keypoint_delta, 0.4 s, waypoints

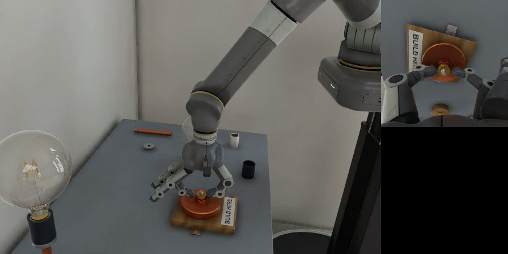R 49 598 803, -1 100 0, -100 -1 -2, 32, tips 0 -29 158, 30 124 157, 0 26 160, -30 125 157. Base. Camera 656, 2 44 90, 100 -4 0

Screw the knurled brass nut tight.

R500500498484499543518500456t500500501i500500500m500499500r500499501 B500500500
